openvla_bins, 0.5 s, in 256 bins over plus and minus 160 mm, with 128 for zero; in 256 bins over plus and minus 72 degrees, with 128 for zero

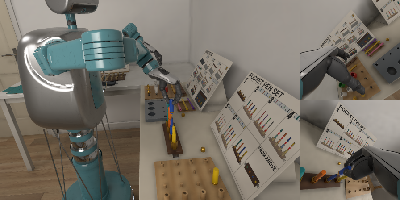R 82 2 751, 13 92 36, 87 6 -48, 8, tips 16 35 124, 24 57 125, 7 60 125. L 4 -214 1158, 7 91 40, -100 7 0, 96, tips 15 12 123, 21 -106 124, 4 -106 125. Base. Camera 492, -7 -91 -40

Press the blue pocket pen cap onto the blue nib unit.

128 137 132 128 128 128 0 128 128 128 128 128 128 128 128 128 128 128 128 128 128 128 255 128 128 128 128 128 128 128 128 128 128 128 128
